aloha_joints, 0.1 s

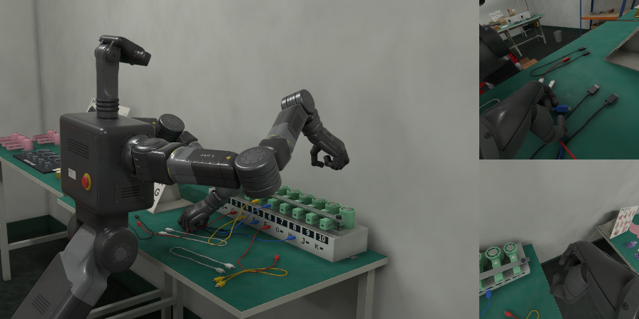R joints 102 76 -76 106 -109 92 -99, 472 -427 321, 14 26 -96, 65 -75 -11, 11, tips 17 29 106, 18 66 107, 6 43 74, -10 41 66, -22 39 60. L joints 88 4 -123 78 -71 97 56, 373 112 1, 15 38 -91, 93 -38 0, 11, tips 17 -28 107, 17 -66 108, 7 -43 74, -10 -40 66, -21 -39 60. Torso joints 295. Base. Camera -779 -1593 776, 60 76 -25, 78 -62 1
[1.532, 0.064, -2.142, 1.354, -1.235, 1.694, 0.983, 0.12, 0.017, -0.028, 0.107, 0.017, -0.066, 0.108, 0.007, -0.043, 0.074, -0.010, -0.040, 0.066, -0.021, -0.039, 0.060, 1.787, 1.326, -1.320, 1.846, -1.903, 1.612, -1.730, 0.11, 0.017, 0.029, 0.106, 0.018, 0.066, 0.107, 0.006, 0.043, 0.074, -0.010, 0.041, 0.066, -0.022, 0.039, 0.060, 0.295, 0.000, 0.000, 0.000]

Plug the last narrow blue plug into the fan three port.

[1.568, 0.080, -2.111, 1.402, -1.208, 1.703, 0.998, 0.11, 0.017, -0.028, 0.107, 0.017, -0.066, 0.108, 0.007, -0.043, 0.075, -0.010, -0.040, 0.066, -0.021, -0.039, 0.060, 1.787, 1.326, -1.319, 1.847, -1.903, 1.612, -1.730, 0.12, 0.017, 0.029, 0.106, 0.018, 0.066, 0.107, 0.006, 0.044, 0.074, -0.010, 0.041, 0.066, -0.021, 0.039, 0.060, 0.295, 0.000, 0.000, 0.000]
